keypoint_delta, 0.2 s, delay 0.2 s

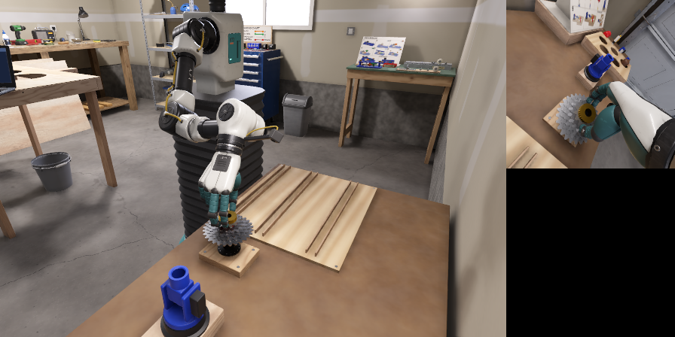R -59 394 562, 0 100 0, -32 0 -95, 48, tips 15 16 124, 24 78 125, 6 79 125, -10 39 63, -21 39 58. Base. Camera 1300, 0 44 90, 100 0 0

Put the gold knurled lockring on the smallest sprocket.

R499499500449500491556501510t500500500i500500500m500498500r500501502l500500501 B500500500
